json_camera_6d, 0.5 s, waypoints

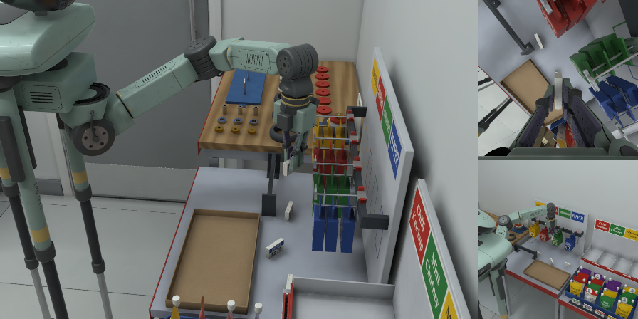R 127 1 1242, 1 86 51, 75 34 -57, 12. Base. Camera 918, 0 -85 -52
{"arm": {"position": [0.127, 0.001, 1.242], "rotation": [0.666, -0.389, 0.637, 0.746, 0.336, -0.575], "gripper": 0.012}, "base": [0.000, 0.000, 0.000]}

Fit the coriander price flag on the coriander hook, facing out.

{"arm": {"position": [0.157, -0.040, 1.173], "rotation": [0.137, -0.522, 0.842, 0.990, 0.047, -0.132], "gripper": 0.009}, "base": [0.000, 0.000, 0.000]}
